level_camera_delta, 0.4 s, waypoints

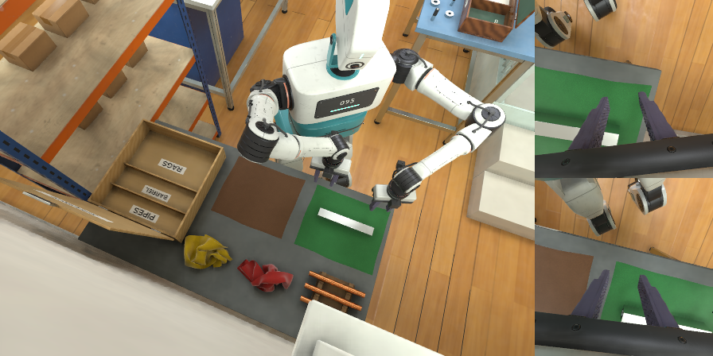R 195 1102 478, 0 100 0, 96 0 -29, 50. L 399 1126 376, 0 100 0, 100 0 -7, 50. Base. Camera 1983, -2 91 41, 100 2 0

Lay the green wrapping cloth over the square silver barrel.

R515545497499510500500 L522522512500537500500
